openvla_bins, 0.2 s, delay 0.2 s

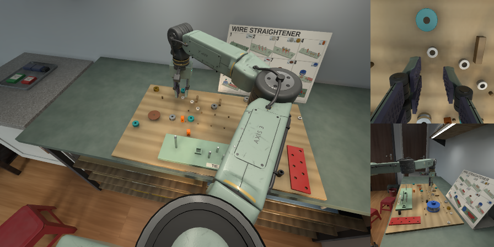R -16 -141 749, 0 64 77, 98 16 -13, 28. Base. Camera 1315, 0 -63 -77

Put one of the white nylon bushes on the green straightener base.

128 128 131 128 128 128 60 128 128 128
